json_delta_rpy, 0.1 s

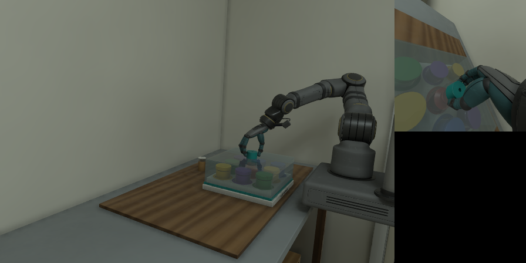R 388 86 145, 0 1 -100, 79 61 1, 38, tips 13 15 104, 18 65 106, 3 64 105. Base. Camera -6 1125 420, 52 -84 -18, -85 -53 4

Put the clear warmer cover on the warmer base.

{"arm": {"position": {"x": 10.3, "y": -2.3, "z": 8.0}, "grip": 0.63, "thumb": {"thumb_x": 0.0, "thumb_y": -2.4, "thumb_z": 0.0}, "index": {"index_x": 0.0, "index_y": 1.6, "index_z": 0.1}, "middle": {"middle_x": 0.0, "middle_y": 1.8, "middle_z": 0.1}}}
